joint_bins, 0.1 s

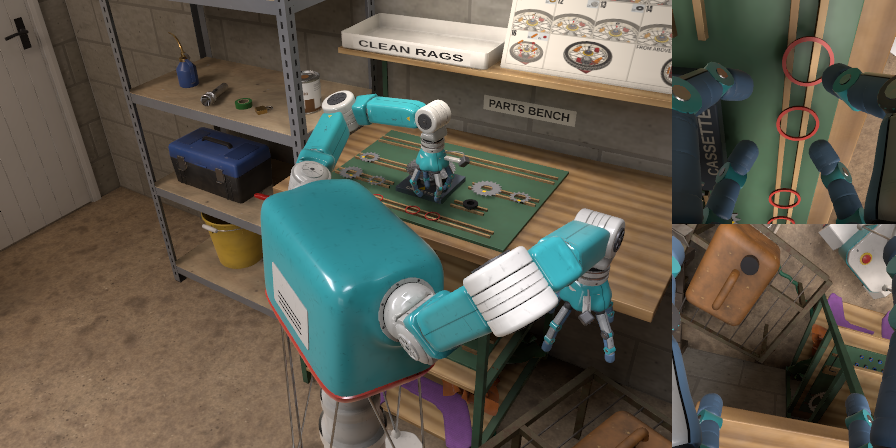R joints 21 140 -7 127 -42 73 115, 294 -384 1002, 0 0 -100, 0 100 0, 126, tips 0 -73 123, 72 0 123, 0 72 123, -72 0 123. L joints 87 72 -59 119 -75 98 -34, 397 251 948, 0 1 -100, -23 -97 -1, 56, tips 0 37 123, 32 0 123, 0 -33 123, -32 0 123. Torso joints 325. Base. Camera -417 -983 1824, 33 77 -55, 90 -44 -7

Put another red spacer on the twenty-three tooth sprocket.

128 128 128 128 128 128 128 255 128 128 128 128 128 128 128 128 128 128 128 128 124 126 125 133 122 123 130 93 128 126 128 129 128 129 128 127 129 126 128 129 129 128 128 128
